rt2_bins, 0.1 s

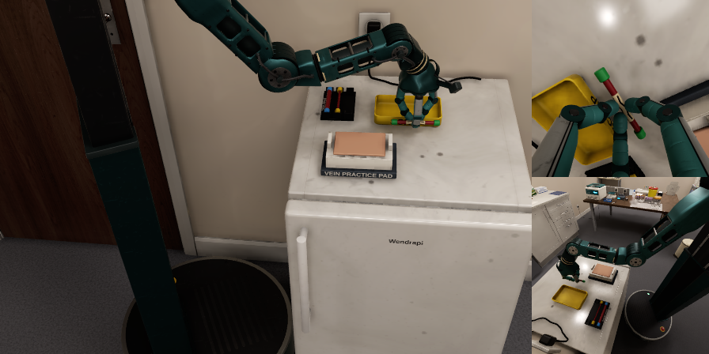R 599 -100 56, 1 0 -100, -100 -8 -1, 8, tips 0 -11 151, 13 8 153, -9 5 151. Base. Camera -78 -1205 987, 19 73 -66, 95 -31 -7

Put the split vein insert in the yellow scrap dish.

0 132 144 129 128 128 135 255 128 128 128 128 128 128 128 128 128 128 128 128
